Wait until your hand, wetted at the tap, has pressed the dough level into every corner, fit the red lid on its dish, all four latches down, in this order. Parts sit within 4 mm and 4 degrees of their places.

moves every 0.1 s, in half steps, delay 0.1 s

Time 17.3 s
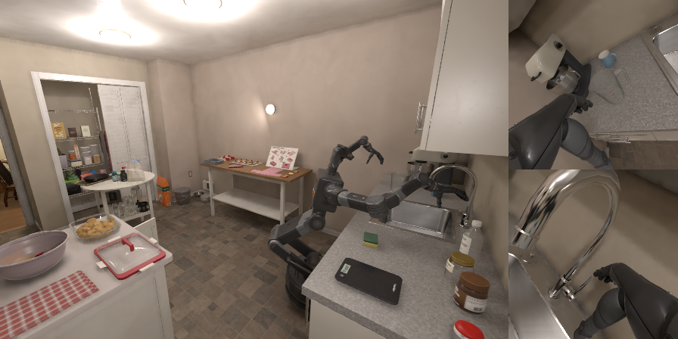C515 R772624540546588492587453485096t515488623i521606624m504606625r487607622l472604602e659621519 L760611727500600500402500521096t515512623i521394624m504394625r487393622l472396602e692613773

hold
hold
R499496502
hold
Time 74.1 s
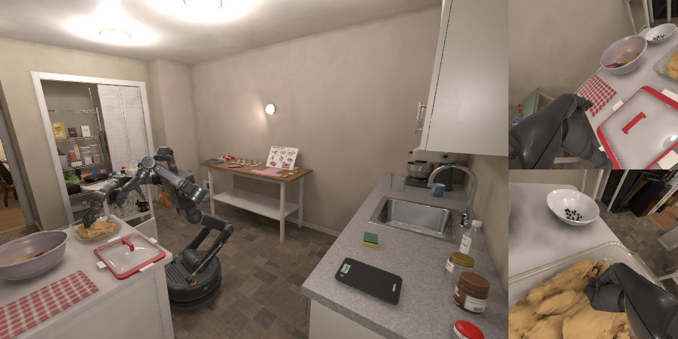C515 R222684577522595476403525507000t535566600i521542563m505541565r490538559l478538554e227627666 L339611518500600500572500570096t515512623i521394624m504394625r487393622l472396602e415612548

R482540517
R481538518t498499503
R482536519t497498504m500500502
R482534519
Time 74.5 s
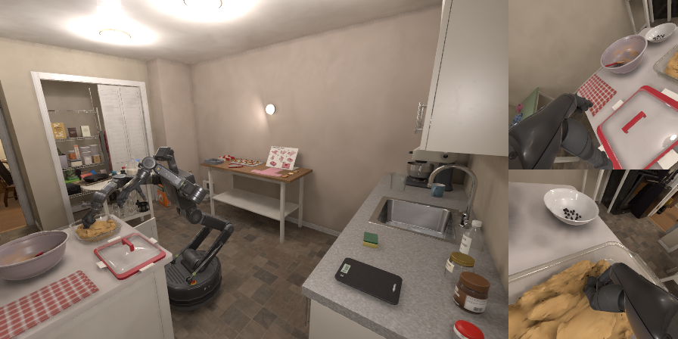C515 R220686578521595476403523506000t536566599i521542563m505539561r490538559l478538554e226628667 L340611517500600500572500570096t515512623i521394624m504394625r487393622l472396602e415612548

Rt496499505
R487524516t496499505m501502504
R490484515t495499505
R491450513t495498505m501503504
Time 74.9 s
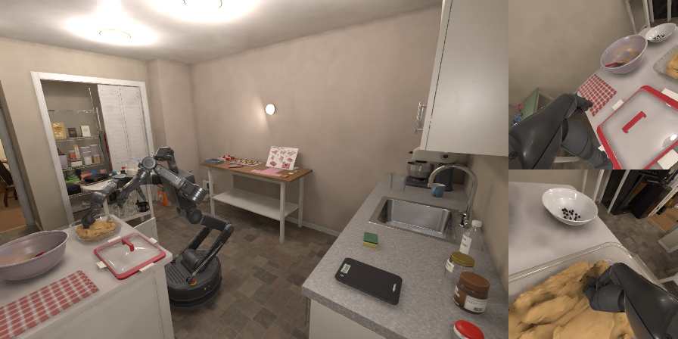C515 R219686579521595476403523506000t536566600i521542563m505539562r490537558l478538554e225629668 L340611517500600500572500570096t515512623i521394624m504394625r487393622l472396602e415612548

R491466511t495499504m500502503
R495506504t498500501m499500500
R497546505t501501498m499499499
R492552504t502501498
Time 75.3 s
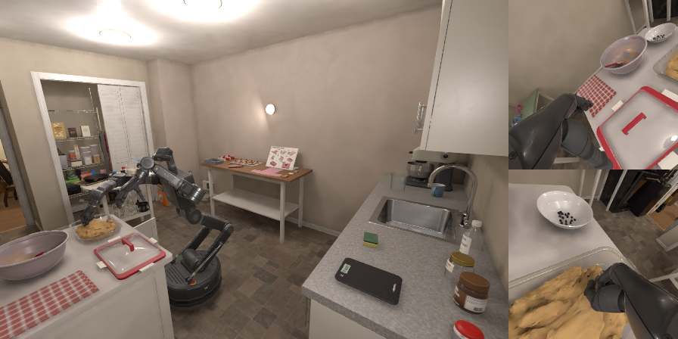C515 R217682581523595477404526508000t532563605i520542563m506541565r490538559l478538554e225626669 L338611517500600500572500569096t515512623i521394624m504394625r487393622l472396602e415612548

R486546510t502501498
R482540512
R480538516m501500500
R477536516t499501501m501501500
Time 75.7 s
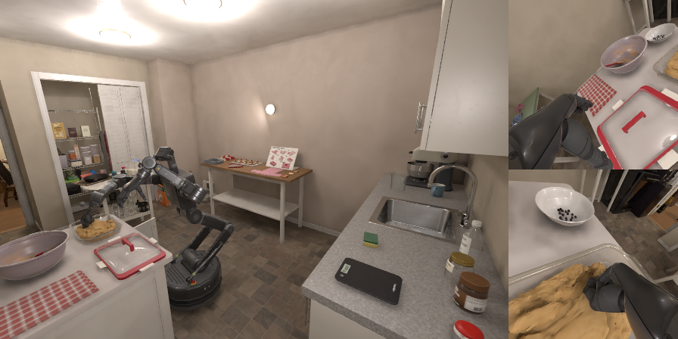C515 R216686581522595476403524507000t535565600i521542563m505540564r490537558l478538554e225629670 L340611518500600500572500570096t515512623i521394624m504394625r487393622l472396602e415612548

R477534516
R477534516t498501502
Rt498502502m500501502
R483524515t497502502m500501503
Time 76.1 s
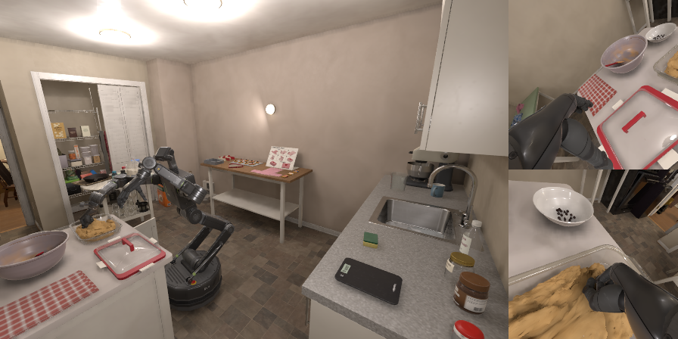C515 R214687581522595476403524506000t536564601i521542563m506540562r490537557l478538554e224629671 L340611517500600500572500570096t515512623i521394624m504394625r487393622l472396602e415612548

R486484514r500502502e498482506
R487446513
R489442509t496503500m500501502r500502503
Rm500500499r500500501
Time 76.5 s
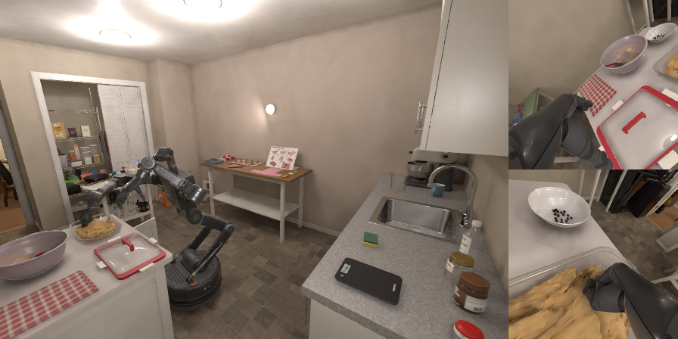C515 R212684583523595478403525508000t535564604i521542563m506541565r490538559l478538554e224627672 L338612517500600500572500570096t515512623i521394624m504394625r487393622l472396602e415612548

R505488503t500501498r500499500
Rt501500498
R502498501r500499499
hold
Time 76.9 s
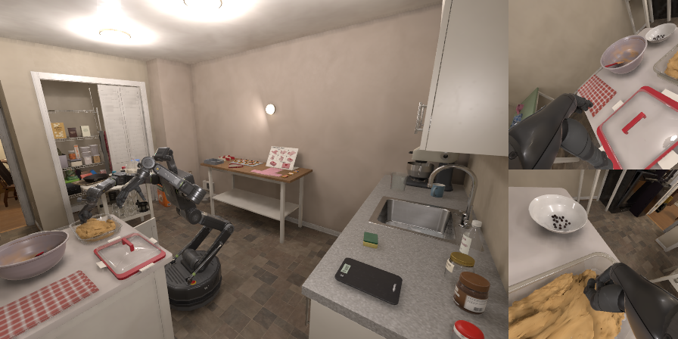C515 R212679583524594477404526508000t534565603i520542563m506541564r490538559l478538554e224624672 L339611517500600500572500570096t515512623i521394624m504394625r487393622l472396602e415612548

hold
hold
hold
R521510516
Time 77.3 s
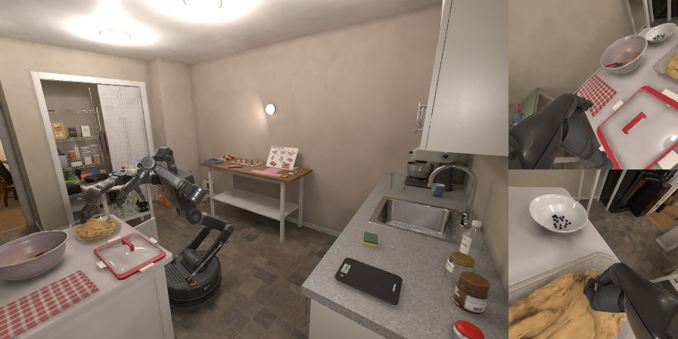C515 R212679583524594477404526508000t534565602i520542563m506541564r490537559l478538554e224624672 L339611517500600500572500570096t515512623i521394624m504394625r487393622l472396602e415612548

R538526530
R531550533
R505562522
R488554514
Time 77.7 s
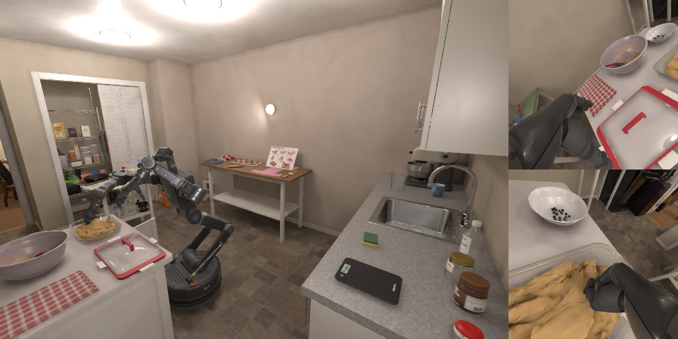C515 R217683587523594477404526507000t534565602i520542563m506541564r490537559l478538554e223626675 L339611517500600500572500570096t515512623i521394624m504394625r487393622l472396602e415612548

R485542516
R481538518m500500501
R477536521t498500502r499501501
R477534521m500500502
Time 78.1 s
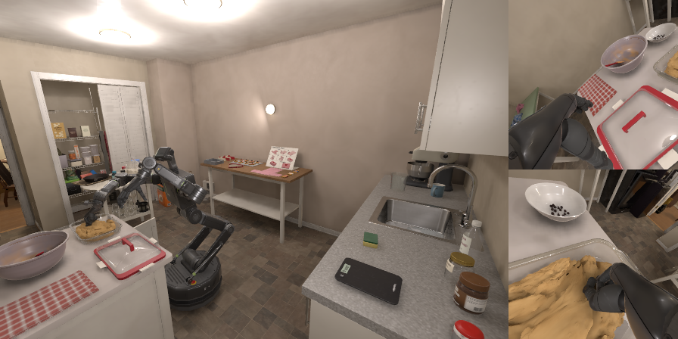C515 R216687588521595476403523506000t536565600i521542563m505540562r491537557l478538554e223628677 L340611517500600500572500570096t515512623i521394624m504394625r487393622l472396602e415612548

R477534521t497501503m500501503l500499500
hold
R482526517t496501504m500502503r500502503
R485486516t496502503l500500501
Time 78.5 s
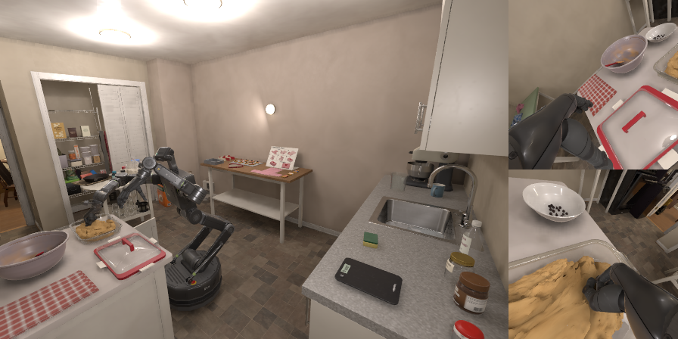C515 R214687589521595476403523506000t536565600i521542563m505539562r490537557l478537554e222628678 L340611517500600500572500570096t515512623i521394624m504394625r487393622l472396602e415612548

R485448516m500502503
R488444511t495502501r500501502
Rt500501499m501500500
Rt501500499m500499499
